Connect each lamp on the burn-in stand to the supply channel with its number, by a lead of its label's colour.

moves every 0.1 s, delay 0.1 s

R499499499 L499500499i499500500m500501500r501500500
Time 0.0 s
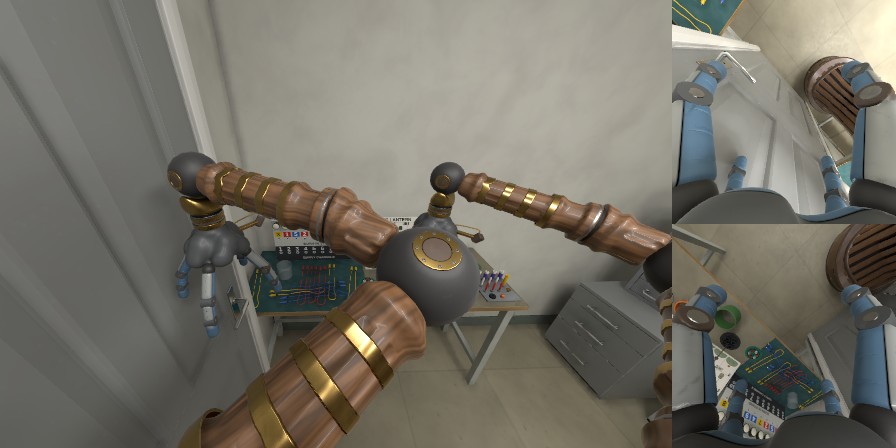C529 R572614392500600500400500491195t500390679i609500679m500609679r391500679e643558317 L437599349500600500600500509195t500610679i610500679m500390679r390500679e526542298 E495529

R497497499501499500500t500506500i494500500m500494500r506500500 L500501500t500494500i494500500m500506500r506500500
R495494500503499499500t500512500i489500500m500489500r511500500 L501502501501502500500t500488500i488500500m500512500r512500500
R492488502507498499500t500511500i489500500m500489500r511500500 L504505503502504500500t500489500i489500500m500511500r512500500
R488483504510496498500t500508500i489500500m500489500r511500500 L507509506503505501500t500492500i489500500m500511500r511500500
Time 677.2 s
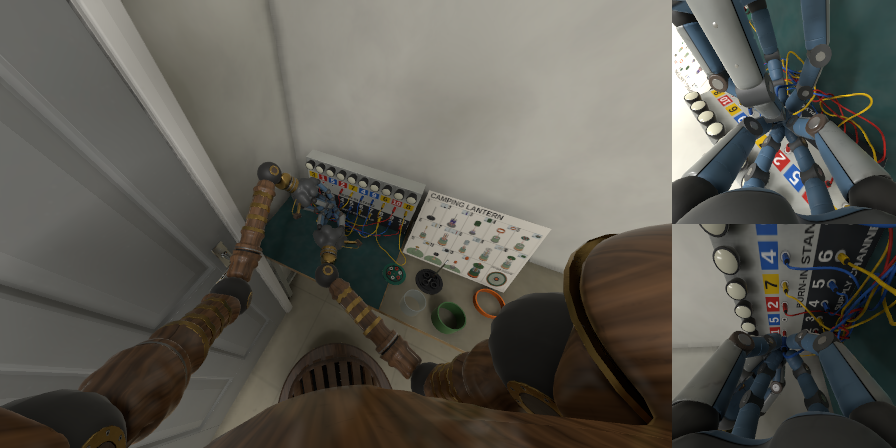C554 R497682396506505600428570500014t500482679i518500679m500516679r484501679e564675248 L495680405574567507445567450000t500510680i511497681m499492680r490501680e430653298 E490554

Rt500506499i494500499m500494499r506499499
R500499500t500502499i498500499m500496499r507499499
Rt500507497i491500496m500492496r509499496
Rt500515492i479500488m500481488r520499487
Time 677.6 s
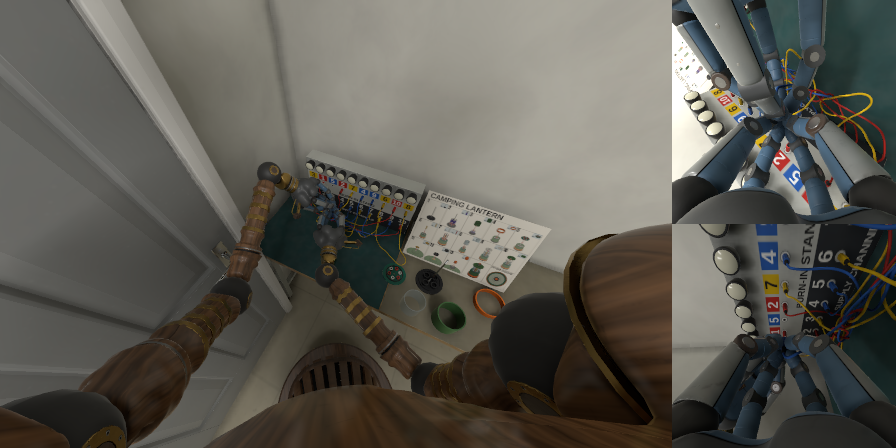C554 R498682396506505600428570500008t500485680i515500680m500513680r488501681e564675248 L495680405574567507445567450000t500510680i511496681m499492680r490501680e429653298 E490554

Rt500523486i469500479m499470479r530499478
Rt500524484i466500476m500467476r533499475
Rm500468477
hold
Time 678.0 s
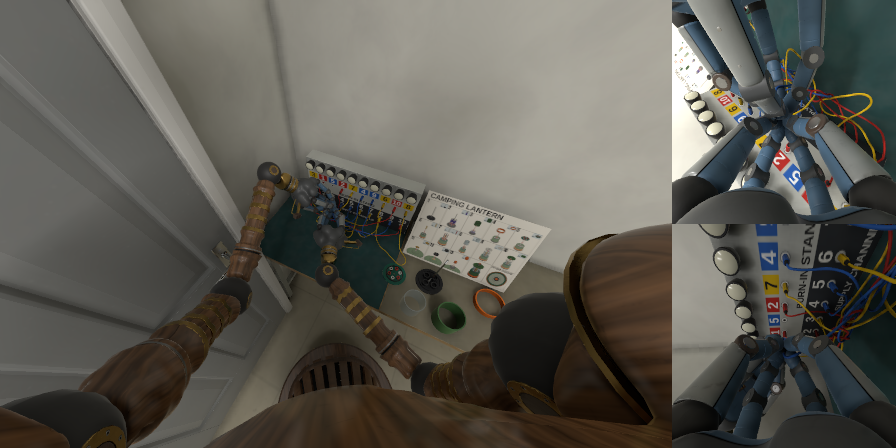C554 R498682396506505600428569501005t500487679i514500679m500511679r489501679e564675248 L495680405574567507445567450000t500510680i511496681m499492680r490501680e429653298 E490554

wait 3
Lt500470477i455504462m501542463r542499464
Lt500485488i475504480m501522482r523499482
Lt500504497i500504494m501497495r499499495
Lt500510499i510503498m501488499r489499499
Lt500509501
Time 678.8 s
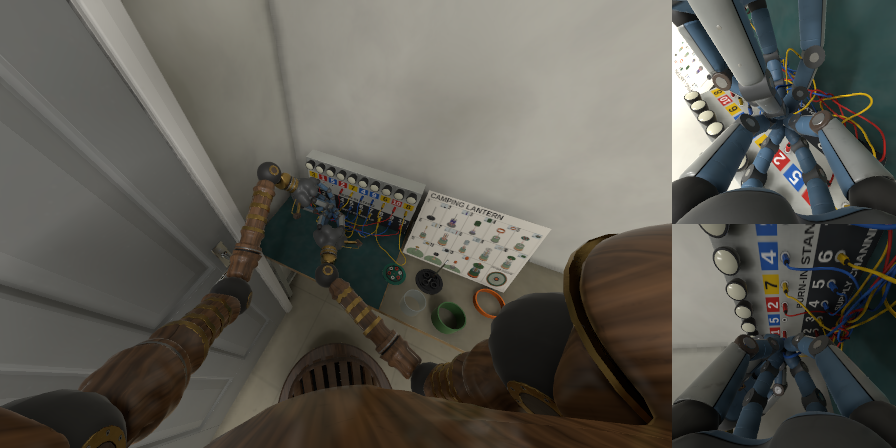C554 R498682396506505600428569500005t500487679i514500679m500511679r490501679e564675248 L495680405574567507445567450004t500513678i512497678m499489677r488501677e429653298 E490554

Rt500521487i470500480m500471480r529499480 Lm501492502
Rt500522486i468500478m500470479r530499478 Li508502503
Rt500523485i467500476m500468477r532499476 Li509503504
Li510503505
Li511503505
L501498498i512503505
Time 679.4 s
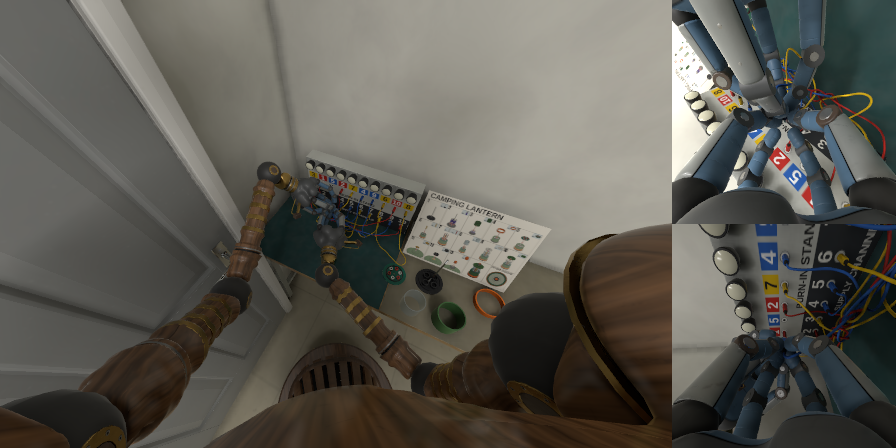C554 R498683396506505600428569501004t500487679i514500679m500511679r490502679e564675248 L495679405574567507445567450021t500521679i516499677m500480679r479501678e429653298 E490554

L500494499i512503505
L498488500501501500500i513503505
L496483501502501501500
Rt500521487i470500480m500471480r529499480 L491481502504500504500
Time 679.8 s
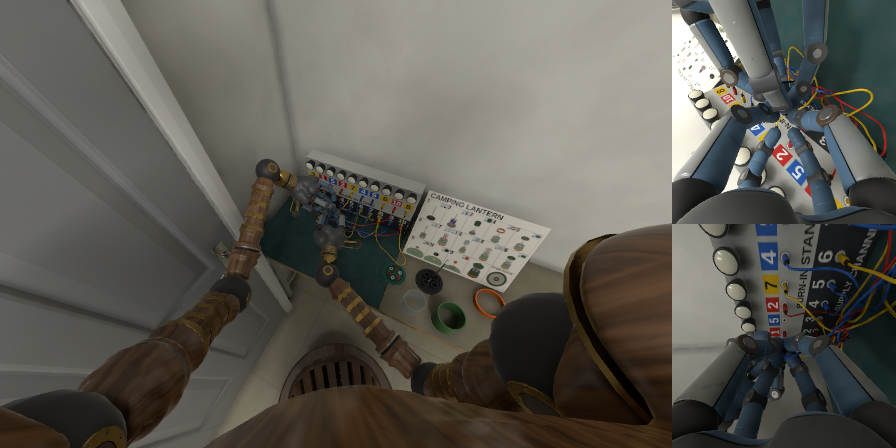C554 R498682396506505600428569500004t500487679i514500679m500511679r490501679e564675248 L494676405574567507444567451021t500521679i525502681m500480679r479501678e429653299 E490554

Rt500517490i475500485m500477485r523499485 L485481503506499507500i497499499
L481483503509499510500t500499499i492498497r501499500
Ri475500484 L478485503511499512500
R499499501500501500500 L477486502511499512500i495499498
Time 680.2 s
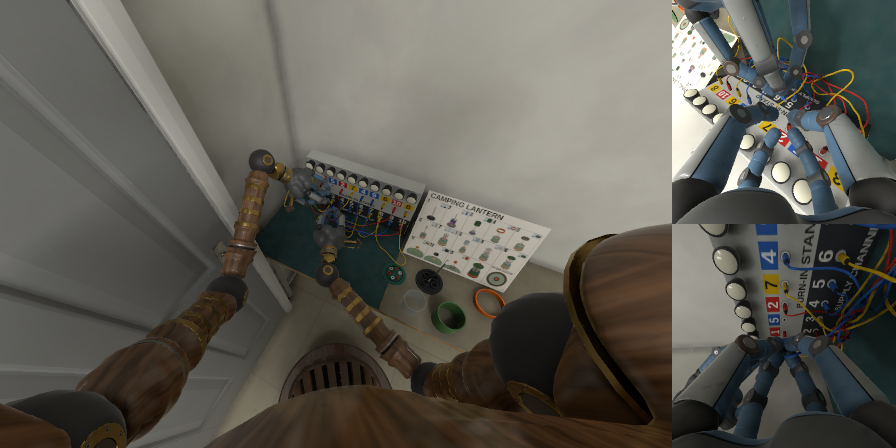C554 R498682396506505600428570500005t500487679i514500680m500511679r489501679e564675248 L487669407565574516437565458021t500520679i524501680m500480679r479500679e427652299 E490554

R496499504500503500500 L476486503511499512500
R492497508501506499500 L477487503512499513500
R487496513501510499500 L476487504512499513500i499500500e490501496
R483495519501513499500t500518489i473500483m500475484r525499483 L477487503512499513500t500499500i497500499m500503499r503500499
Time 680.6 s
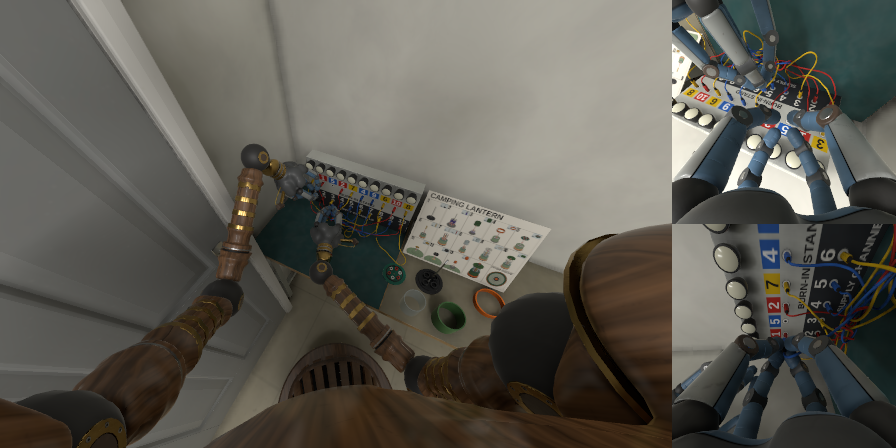C554 R495682399512504599429570506005t500487679i514500680m500511679r489501679e560675252 L476663409550581531425558468020t500520678i521500679m500480679r480500678e424653297 E490554

R479494523502516499500 L476487503512499513500t500493496i489500494m500512494r511500494
R481494524502516499500t500520487i471500480m500472481r528499480 L478488502511500512500t500498499i496500498m500504498r504500498
R486497525501514500500t500522485i468500477m500469478r531499477 L479488502511499512500t500493497i489500495m500510495r510500495
R493500525501511500500t500523485i466500476m500468477r532499476 L483490502509499510500t500490494i485500491m500515491r515500491
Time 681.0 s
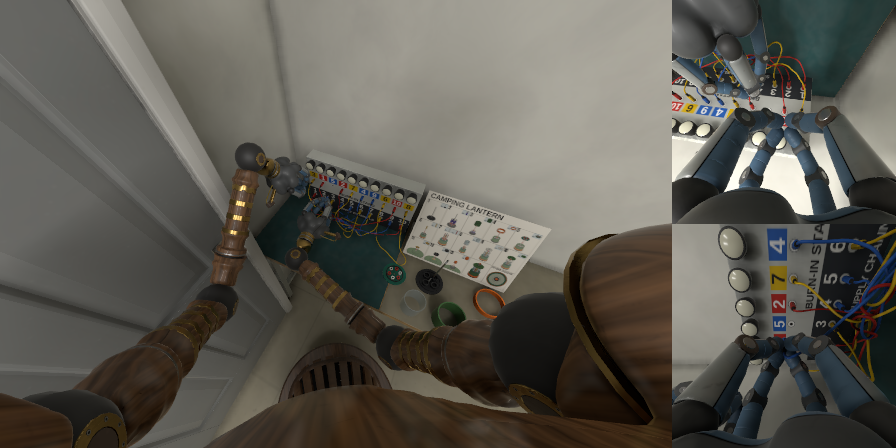C554 R488680409535501594433571524005t500487679i514500680m500511679r490501679e543673270 L465658411534582546416548477010t500516676i514500675m500487675r487500675e421655293 E490554

R500503525501507500500 L489493501506499507500t500489493i484500490m500516490r516500490
R505507524500503500500t500521487i470500479m500471480r529499479 L495495500504500504500t500507504i509499505m500492505r491500505
R508509521499501501500t500519489i473500482m500474483r526498482 Lm500491505
R509507516t500520488i471500481m500472481r528498481 L501499499
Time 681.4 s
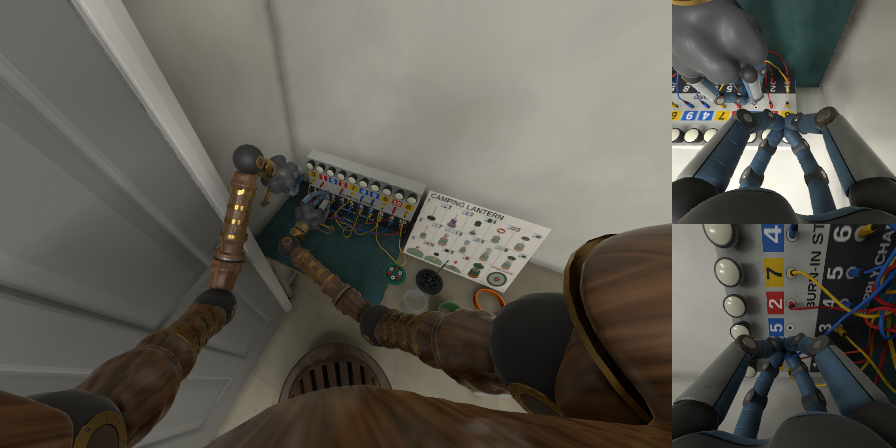C554 R489683420543499590436571531005t500487679i514500679m500511679r490501679e532668283 L460655412526581553412542480009t500516677i513500676m500486676r487501676e420656291 E490554

R507505510t500522486i468500478m500469478r531499478 Lt500502501
R504503505t500517489i475500484m500477484r524499484
Rt500517490m500477485
hold
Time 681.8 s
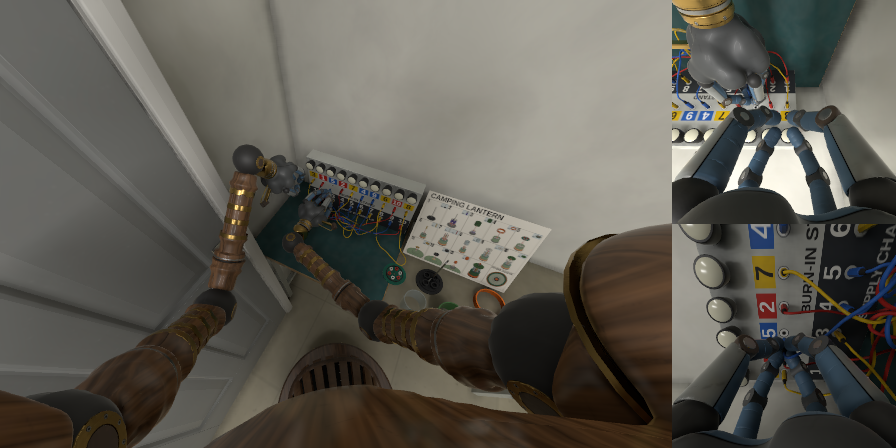C554 R491685424544500590436570531005t500487679i514500680m500511679r489501679e531667286 L460655412526581553412542480019t500519679i519500679m500481679r481501679e420656291 E490554

hold
R503499503t500524485i466500476m500468477r532499476
R505499507t500526483i463500473m500465474r535499473
R506499509t500526482i463500472m500465473r536499472
R505499509
